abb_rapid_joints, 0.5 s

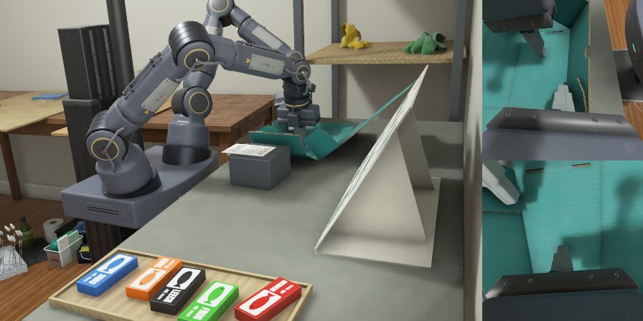R joints -25 55 24 75 -31 64 -32, 465 134 816, 0 17 -98, 100 -2 0, 0. L joints 56 13 40 113 12 52 -122, 399 238 838, 17 -58 -80, -97 2 -23, 0. Torso joints 357. Base. Camera 950 -1160 1237, -44 84 -31, 89 45 -6
T_ROB_R: MoveAbsJ [-24.6,54.9,24.5,74.6,-31.0,63.8,-31.8], vmax, fine, tool0;
T_ROB_R: g_MoveTo 0.0;
T_ROB_L: MoveAbsJ [56.1,13.5,39.7,113.1,12.2,52.0,-121.7], vmax, fine, tool0;
T_ROB_L: g_MoveTo 0.0;
Set_torso [357.4];
Set_base [0.0,0.0,0.0];

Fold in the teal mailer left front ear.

T_ROB_R: MoveAbsJ [-24.4,55.6,24.2,75.0,-31.3,62.8,-31.8], vmax, fine, tool0;
T_ROB_L: MoveAbsJ [54.6,17.0,37.8,103.1,8.4,60.3,-118.4], vmax, fine, tool0;
T_ROB_L: g_MoveTo 0.4;
Set_torso [356.6];
Set_base [-0.1,-0.1,0.0];
